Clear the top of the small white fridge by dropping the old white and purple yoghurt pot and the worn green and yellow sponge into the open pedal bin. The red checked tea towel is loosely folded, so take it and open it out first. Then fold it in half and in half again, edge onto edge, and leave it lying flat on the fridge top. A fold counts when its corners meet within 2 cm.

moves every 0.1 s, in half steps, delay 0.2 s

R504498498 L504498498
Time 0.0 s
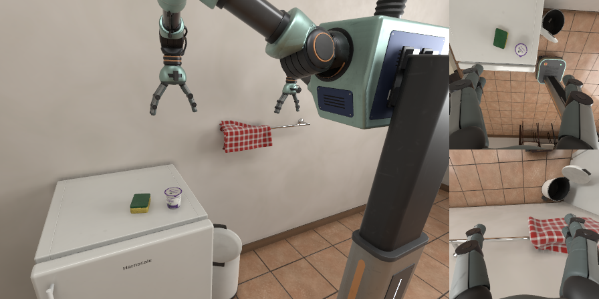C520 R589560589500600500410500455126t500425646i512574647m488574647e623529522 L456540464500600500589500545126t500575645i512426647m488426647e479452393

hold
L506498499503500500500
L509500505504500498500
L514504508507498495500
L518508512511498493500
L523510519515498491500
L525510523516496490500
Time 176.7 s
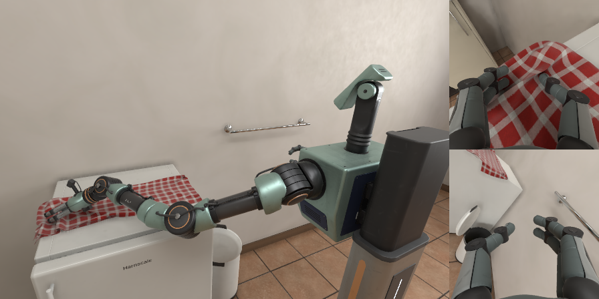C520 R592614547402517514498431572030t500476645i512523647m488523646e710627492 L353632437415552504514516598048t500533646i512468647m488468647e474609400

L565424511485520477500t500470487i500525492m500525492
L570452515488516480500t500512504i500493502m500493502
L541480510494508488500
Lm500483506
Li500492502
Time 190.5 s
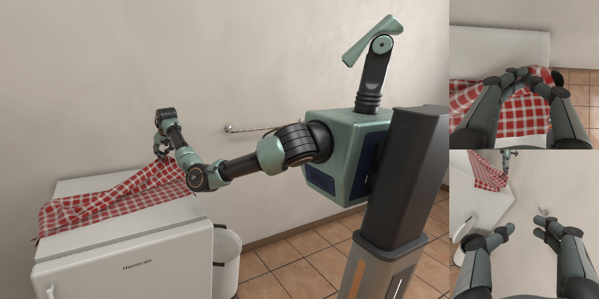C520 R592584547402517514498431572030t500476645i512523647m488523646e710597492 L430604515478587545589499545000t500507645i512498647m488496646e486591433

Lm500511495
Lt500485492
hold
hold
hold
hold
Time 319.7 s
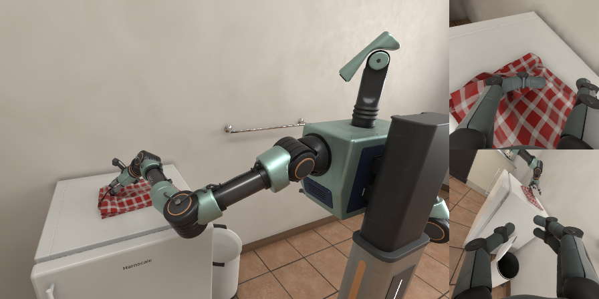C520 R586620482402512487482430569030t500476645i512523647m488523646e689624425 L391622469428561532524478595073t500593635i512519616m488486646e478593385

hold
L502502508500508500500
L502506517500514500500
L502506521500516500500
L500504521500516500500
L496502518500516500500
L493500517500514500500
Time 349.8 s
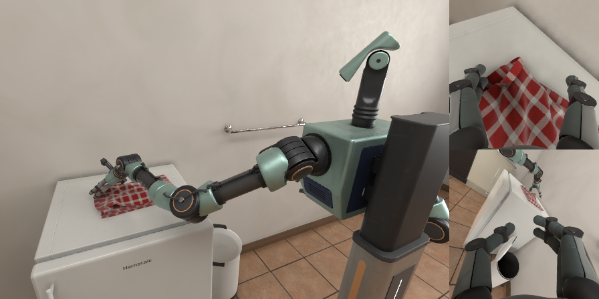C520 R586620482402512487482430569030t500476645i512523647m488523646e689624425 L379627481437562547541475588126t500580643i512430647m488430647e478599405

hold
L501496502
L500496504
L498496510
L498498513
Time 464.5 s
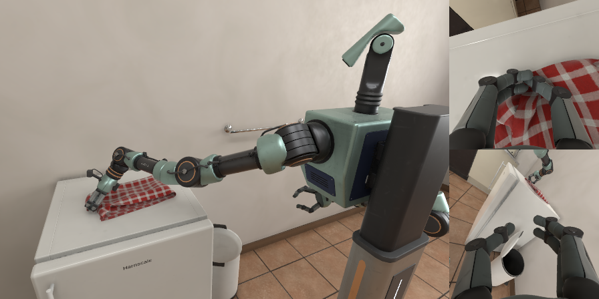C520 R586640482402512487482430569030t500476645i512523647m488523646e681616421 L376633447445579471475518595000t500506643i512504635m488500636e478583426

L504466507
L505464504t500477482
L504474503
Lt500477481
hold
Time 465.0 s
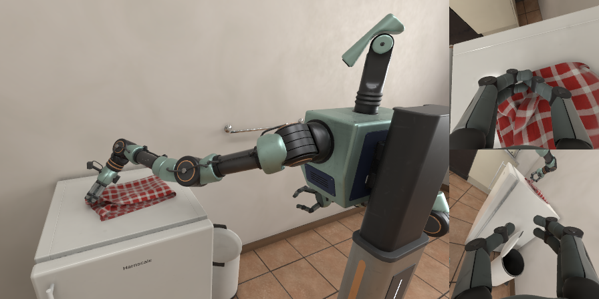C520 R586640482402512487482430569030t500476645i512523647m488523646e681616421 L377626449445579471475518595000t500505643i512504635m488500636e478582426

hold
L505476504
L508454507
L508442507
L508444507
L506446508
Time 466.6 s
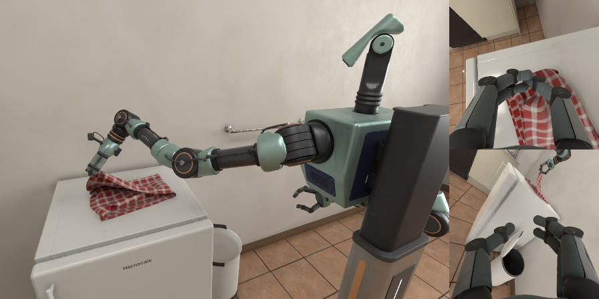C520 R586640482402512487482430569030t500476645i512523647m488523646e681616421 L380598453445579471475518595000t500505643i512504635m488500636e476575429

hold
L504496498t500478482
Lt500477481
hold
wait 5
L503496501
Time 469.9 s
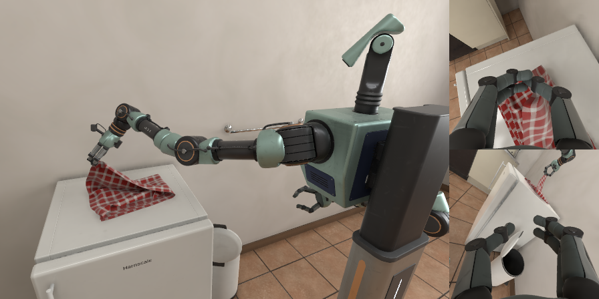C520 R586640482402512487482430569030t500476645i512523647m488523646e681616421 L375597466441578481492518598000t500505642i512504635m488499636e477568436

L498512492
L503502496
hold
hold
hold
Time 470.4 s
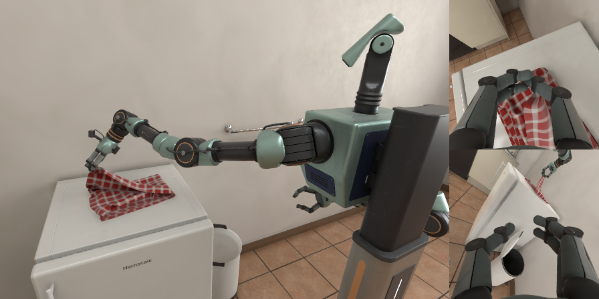C520 R586640482402512487482430569030t500476645i512523647m488523646e681616421 L374601464441578481492518598000t500505642i512504635m488499636e476569435

hold
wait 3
L505490493
L508482485
L508480482
L509482479
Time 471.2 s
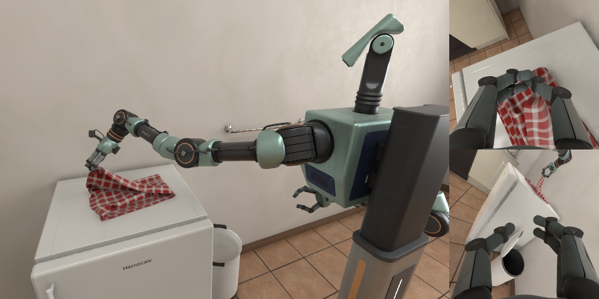C520 R586640482402512487482430569030t500476645i512523647m488523646e681616421 L374600463441578481492518598000t500505642i512504635m488499636e476570434

L512494475
L514506472
L515512469
L515512469
L514514467
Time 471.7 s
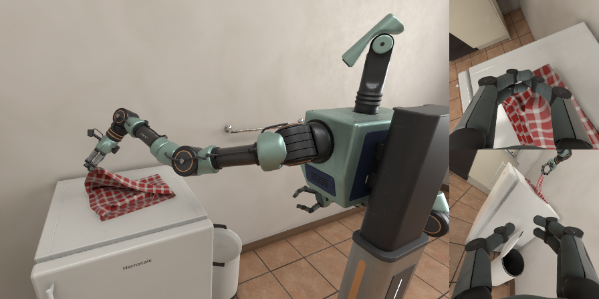C520 R586640482402512487482430569030t500476645i512523647m488523646e681616421 L377599457441578481492518598000t500505642i512504635m488499636e475577425

L513518468500496500500
L509518470
L509520470499494498500
L510520472
L509522475502494499500
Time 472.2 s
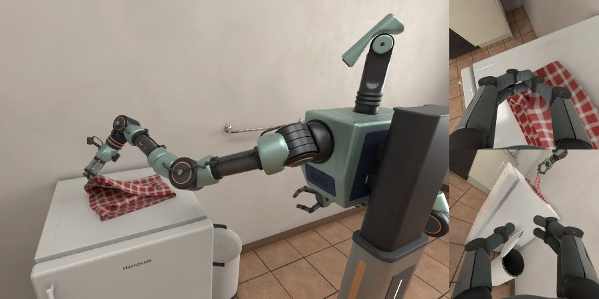C520 R586640482402512487482430569030t500476645i512523647m488523646e681616421 L379604449441578480490518598000t500505642i512504635m488499636e475581415

L506524474
L506526474500496500500
L506526477500496500500
L505528479500494500500
L503528480500494500500
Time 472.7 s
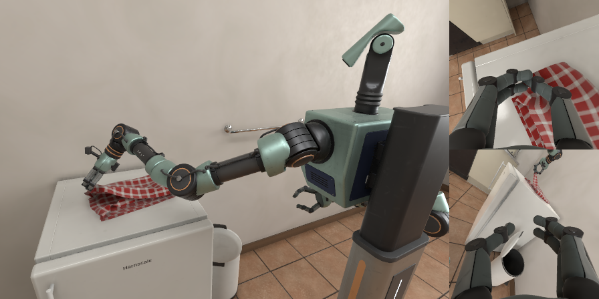C520 R586640482402512487482430569030t500476645i512523647m488523646e681616421 L380611442443579477486518597000t500505642i512504635m488499636e476584408

L503528480500496500500
L501528481500496500500
L501526486500496500500
L502526487500494500500
L502526490
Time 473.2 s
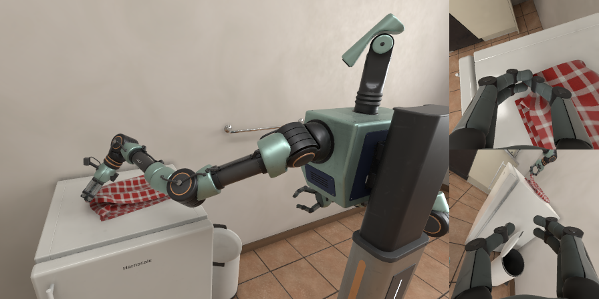C520 R586640482402512487482430569030t500476645i512523647m488523646e681616421 L380620437444579475481517597000t500505642i512504635m488499636e477586405

L502522492500496500500
L502518495500494500500
L502516495
L503514496500496500500
hold
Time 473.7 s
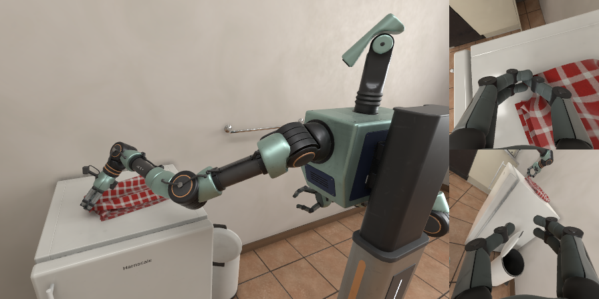C520 R586640482402512487482430569030t500476645i512523647m488523646e681616421 L380626435445579472477517596000t500505642i512504635m488499636e478587406

hold
L502496499
hold
L503494501
L503476510501506502500
L503456519501514502500
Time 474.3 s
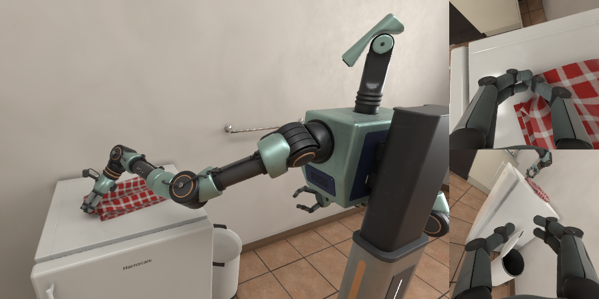C520 R586640482402512487482430569030t500476645i512523647m488523646e681616421 L380628435445579472476518595000t500505642i512504635m488499636e478588407

L502444521500516500500
L502444524500516500500
L501448527500514500500
L502452529500512500500
L502454529500512500500
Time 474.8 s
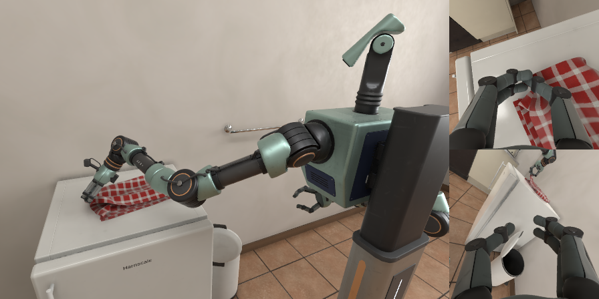C520 R586640482402512487482430569030t500476645i512523647m488523646e681616421 L380617441442579478487517598000t500505642i512504635m488499636e476585406

L503454528498512501500
L503454528498510501500
L503454530500510500500
L503456535500512500500
L504456537500512500500
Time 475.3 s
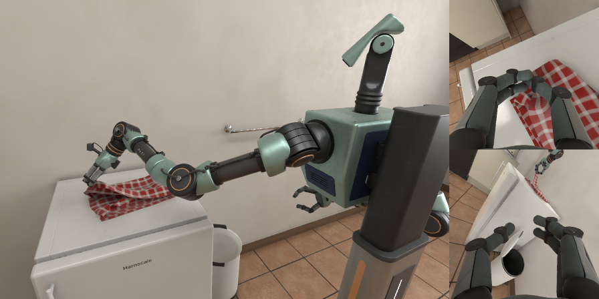C520 R586640482402512487482430569030t500476645i512523647m488523646e681616421 L380605448440578484497518598000t500505642i512504635m488499636e475582412

L505458538500510500500
L505458538500510500500
L505458538501512502500
L505458538501512502500
L506468536500510500500
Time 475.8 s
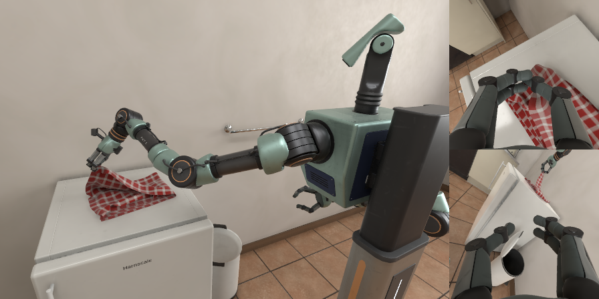C520 R586640482402512487482430569030t500476645i512523647m488523646e681616421 L380595459439579490507518598000t500505642i512504635m488499636e475578421

L506478533500508500500
L507484530500508500500
L507484530500508500500
L507482530500508500500
L507482530501508502500
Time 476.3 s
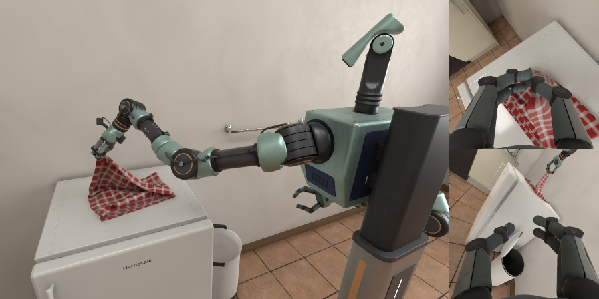C520 R586640482402512487482430569030t500476645i512523647m488523646e681616421 L381589468438579496516518597000t500505642i512504635m488499637e476575428

L507482530501508502500
L506484528500508500500
L505488518500506500500
hold
hold
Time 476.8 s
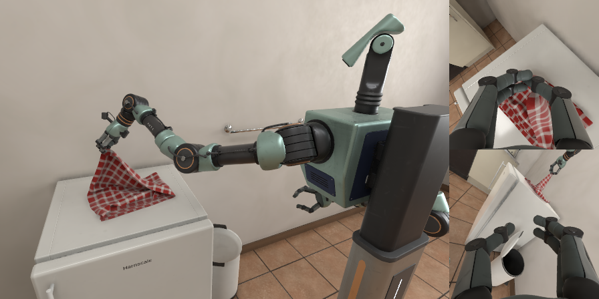C520 R586640482402512487482430569030t500476645i512523647m488523646e681616421 L382585476438578500522518596000t500505642i512504635m488499637e477572434

hold
hold
L505496509500504500500
L503496519500510500500
L503496523500512500500
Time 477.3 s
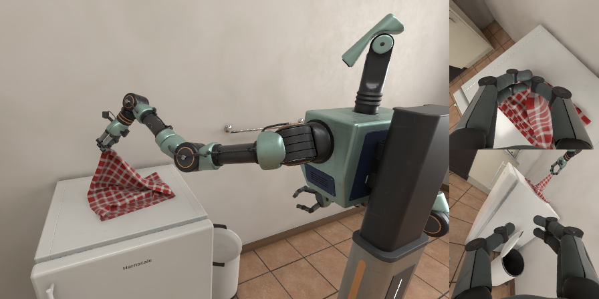C520 R586640482402512487482430569030t500476645i512523647m488523646e681616421 L382585477438578501523518596000t500505642i512504635m488499637e477572433

L503496523500512500500
L504496520500512500500
L504496520500512500500
L502496521500512500500
L502496521500512500500
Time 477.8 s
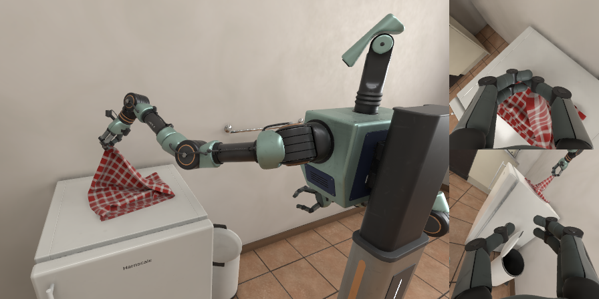C520 R586640482402512487482430569030t500476645i512523647m488523646e681616421 L382585483438578508534518592000t500505642i512504635m488499637e477571436

hold
L505496504
hold
hold
hold
hold
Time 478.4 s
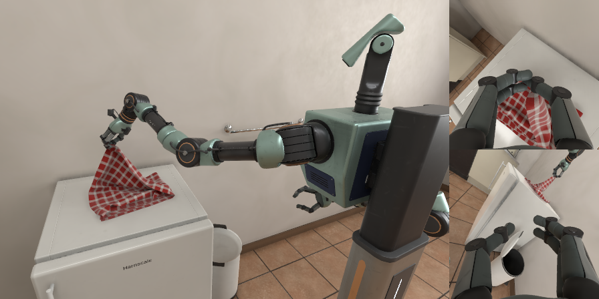C520 R586640482402512487482430569030t500476645i512523647m488523646e681616421 L382585487439578511539518590000t500505642i512504635m488499637e478570437

hold
L502498508505502504500
L502502517508502507500
L502504521511502508500
L502504521510502506500
L502502521511502508500
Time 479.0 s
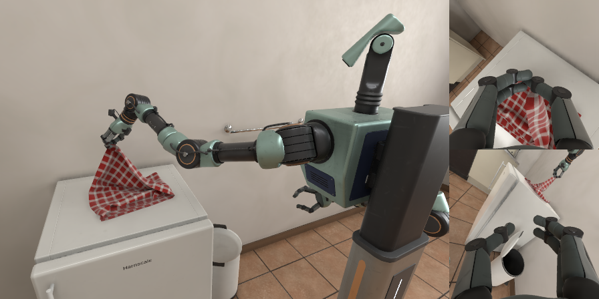C520 R586640482402512487482430569030t500476645i512523647m488523646e681616421 L382585489437576514539516591000t500505642i512504635m488499637e478572437

L504502520511500508500
L504502520508500507500
L502502521508502507500
L502504521511502508500
L501502520511502508500
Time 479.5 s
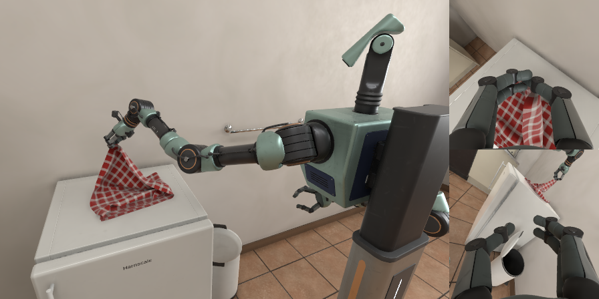C520 R586640482402512487482430569030t500476645i512523647m488523646e681616421 L382587495432571521539510591000t500505642i512504635m488499637e479576437

L502500512
hold
hold
hold
L504498498
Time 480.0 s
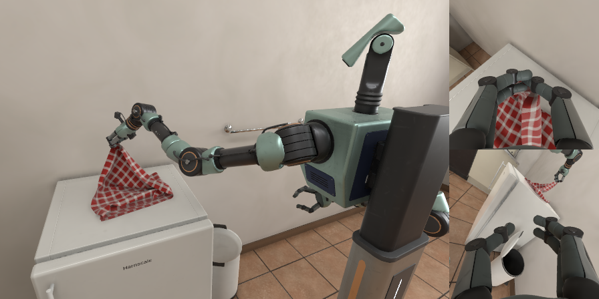C520 R586640482402512487482430569030t500476645i512523647m488523646e681616421 L382588499430567526540506591000t500504642i512504635m488498637e480578436

hold
hold
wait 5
L497506495497498499500
L490514490496494497500
L487520489495494496500
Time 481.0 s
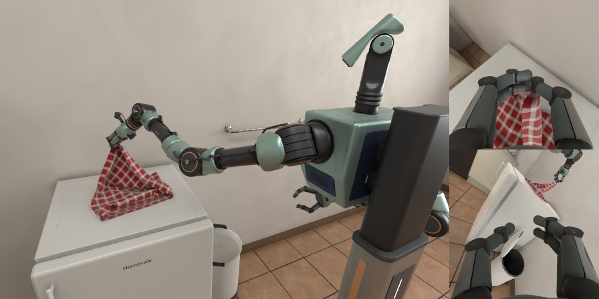C520 R586640482402512487482430569030t500476645i512523647m488523646e681616421 L382588499430567526540507592000t500504642i512504635m488498637e480577436

L489520488495494496500
L489518488495494496500
L491516487495494496500
L493510479494494497500
L496502471494494497500
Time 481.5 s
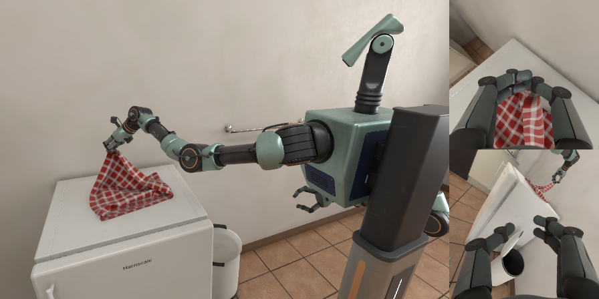C520 R586640482402512487482430569030t500476645i512523647m488523646e681616421 L378594496432570519535509593000t500504642i512504635m488499637e480573439

L494496464495494496500
L497496465495494496500
L497496465495494496500
L498496467495494496500
L501496463494494497500
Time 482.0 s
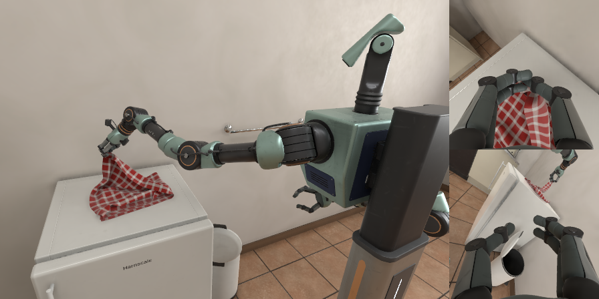C520 R586640482402512487482430569030t500476645i512523647m488523646e681616421 L376595488434574512530512594000t500504642i512504635m488499637e478572437

L506496460494494497500
L510496459495494496500
L510496459495492496500
L509496461494494494500
L508496464495494496500
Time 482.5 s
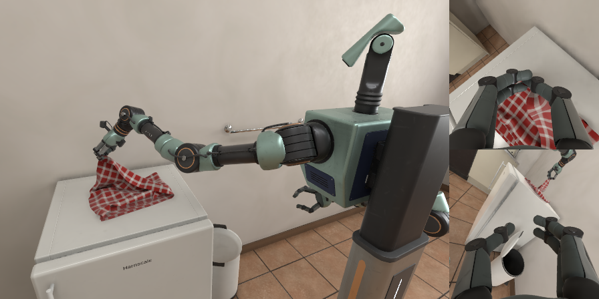C520 R586640482402512487482430569030t500476645i512523647m488523646e681616421 L376595478436577505526515595000t500504642i512504635m488499637e477574432

L506496477496496497500
hold
hold
hold
hold
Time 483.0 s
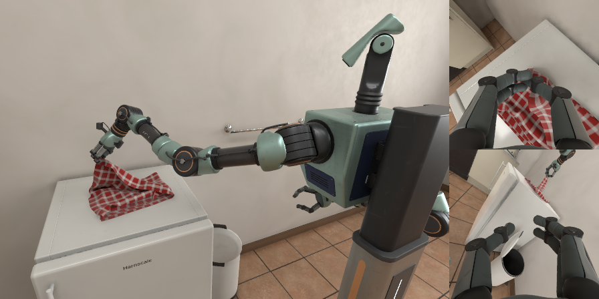C520 R586640482402512487482430569030t500476645i512523647m488523646e681616421 L377595472438578500523518596000t500504642i512504635m488499637e476575430

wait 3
L504504486500496500500
L505512472500492500500
L504516466500488500500
L504514466500488500500
L505514468500488500500
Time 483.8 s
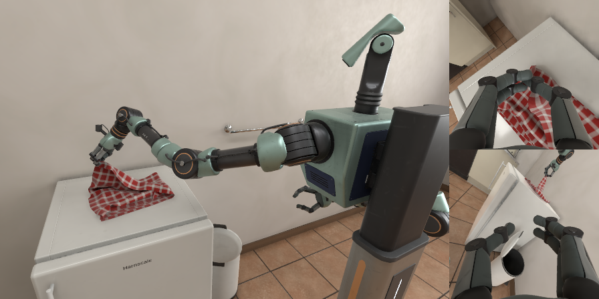C520 R586640482402512487482430569030t500476645i512523647m488523646e681616421 L377597468438578497518518597000t500504642i512504635m488499637e476577426

L505514468500490500500
L506518469500490500500
L507518471500488500500
L507518471500488500500
L507518471500490500500
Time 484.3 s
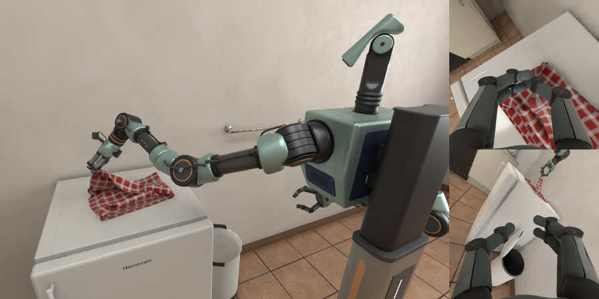C520 R586640482402512487482430569030t500476645i512523647m488523646e681616421 L378603459439578491508518598000t500504642i512504635m488499637e476580420

L509520470500490500500
L509520470500488500500
L506522474500488500500
L506524477500488500500
L506526477500490500500
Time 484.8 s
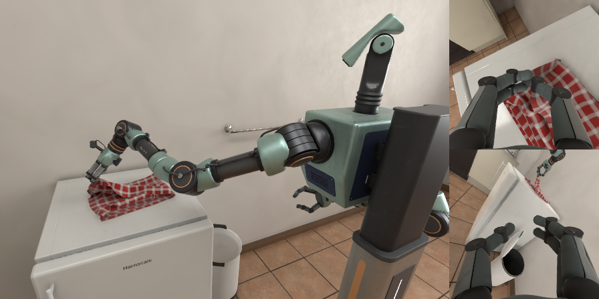C520 R586640482402512487482430569030t500476645i512523647m488523646e681616421 L380609452440578485498518598000t500504642i512504635m488499637e476583415

L506526477500490500500
L506526477500488500500
L504524478500488500500
L504526482500488500500
L503526485500488500500
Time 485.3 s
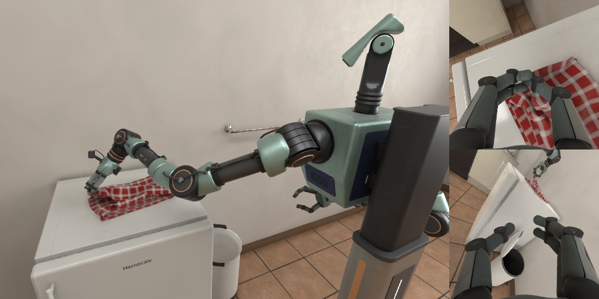C520 R586640482402512487482430569030t500476645i512523647m488523646e681616421 L380616446442579479488518598000t500504642i512504635m488499636e477586412

L502526487500490500500
L502526487500490500500
L502526487500488500500
L502524487500488500500
L502512492
